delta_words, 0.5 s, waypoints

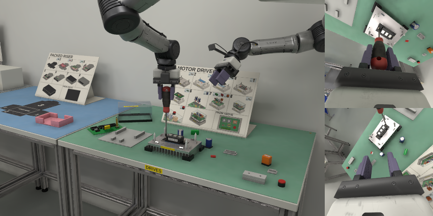R 222 242 1242, -59 69 -41, -36 23 91, 42. L 19 287 1160, 0 100 -1, 99 0 -16, 33. Base. Camera 1349, 0 28 96, 100 -1 0

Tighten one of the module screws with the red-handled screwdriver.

R right 0 tipright 1 L left 1 up 6 ccw 11 close 13 B500500500
